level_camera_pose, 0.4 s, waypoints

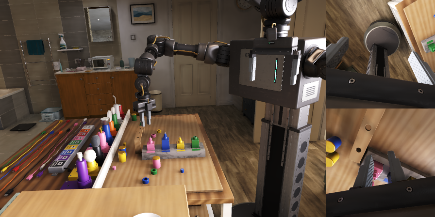R -110 430 1125, 0 100 -1, 75 1 66, 27. L 324 147 715, 0 100 0, -72 0 69, 110. Base. Camera 580, -2 30 95, 100 5 0
R473608531500600499575501566027 L581537429500600500428500569110 B500500500

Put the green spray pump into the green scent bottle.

R465609555500600500572500569027
